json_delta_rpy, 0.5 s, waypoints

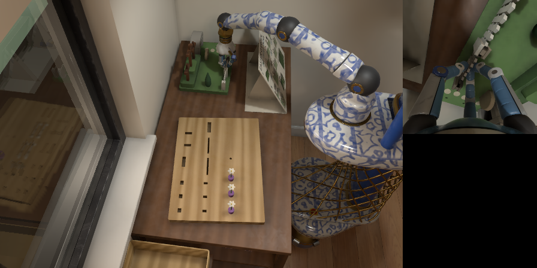R 591 -341 58, -3 1 -100, 100 -3 -3, 1, tips 0 -11 147, 5 5 146, -6 5 146. Base. Camera 485 1036 1299, 11 -60 -79, -99 -13 -4

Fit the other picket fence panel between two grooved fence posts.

{"arm": {"position": {"x": 0.1, "y": 0.0, "z": -1.3}, "grip": 0.05, "thumb": {"thumb_x": 0.0, "thumb_y": -2.9, "thumb_z": -0.5}, "index": {"index_x": 2.9, "index_y": 1.8, "index_z": -0.3}, "middle": {"middle_x": -3.1, "middle_y": 1.7, "middle_z": -0.3}}, "base": {"forward": 0.0, "left": 0.2, "turn_left": 0.0}}
